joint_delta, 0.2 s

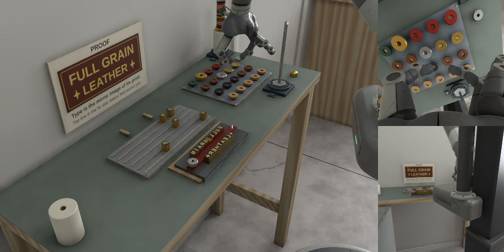R joints 0 37 -47 104 19 54 60, 504 -353 75, 6 -12 -99, -73 -68 4, 31, tips 0 -28 158, 30 123 159, 0 26 160, -30 125 157. Torso joints 803. Base. Camera 333 833 631, 23 -79 -57, -97 -26 -3

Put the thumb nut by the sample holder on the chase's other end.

R516544467461527514586501t500500499i500502498m500500500r500500500 B500500500
